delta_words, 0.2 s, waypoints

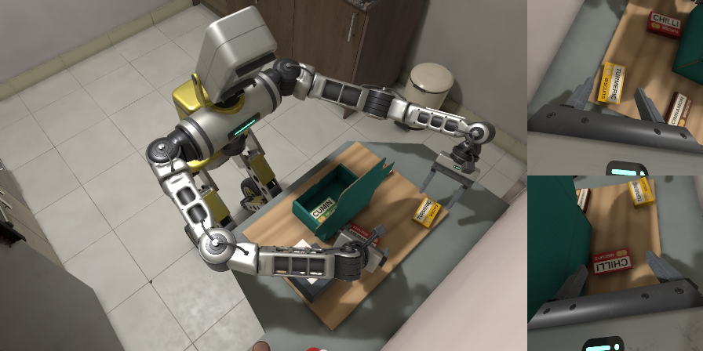R 253 944 393, 43 70 57, 80 1 -61, 104. L 472 941 523, -36 82 -45, -79 -1 61, 73. Base. Camera 1025, -2 84 54, 100 3 0

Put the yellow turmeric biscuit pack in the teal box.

R right 0 tipaway 0 L right 1 near 1 tipaway 0 B500500500
